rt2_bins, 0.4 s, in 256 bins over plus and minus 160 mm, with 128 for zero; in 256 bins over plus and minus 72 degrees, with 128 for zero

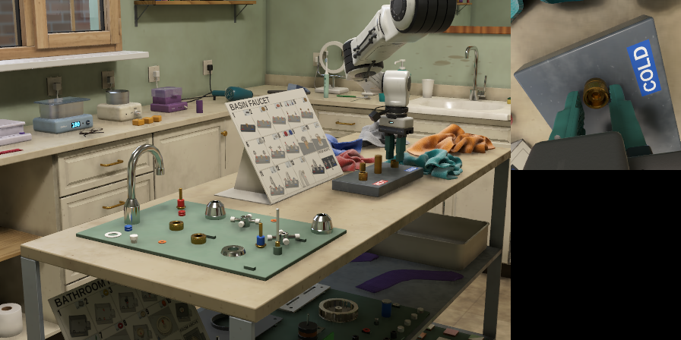R 430 -617 69, 0 0 -100, -85 52 0, 28. Base. Camera 234 1588 529, 27 -94 -23, -96 -28 0

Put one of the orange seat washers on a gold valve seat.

0 129 132 142 127 128 129 172 128 128 128
